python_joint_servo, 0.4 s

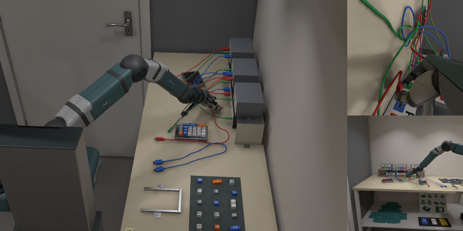R joints 42 63 74 -17 -65, 620 -534 35, 5 -78 -63, 100 8 -1, 4, tips 14 33 125, 16 59 126, 7 45 63. Torso joints 665. Base. Camera -987 -426 1184, 80 5 -60, 6 -100 0
arm.servo_j([0.731, 1.108, 1.295, -0.298, -1.127])
arm.gripper.move(0.004)
arm.move_thumb(0.014, 0.033, 0.125)
arm.move_index(0.016, 0.059, 0.126)
arm.move_middle(0.007, 0.045, 0.063)
torso.move(0.665)
base.move(0.000, 0.000, 0.000)

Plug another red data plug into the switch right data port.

arm.servo_j([0.774, 1.068, 1.365, -0.321, -1.116])
arm.gripper.move(0.000)
arm.move_thumb(0.015, 0.043, 0.122)
arm.move_index(0.017, 0.048, 0.123)
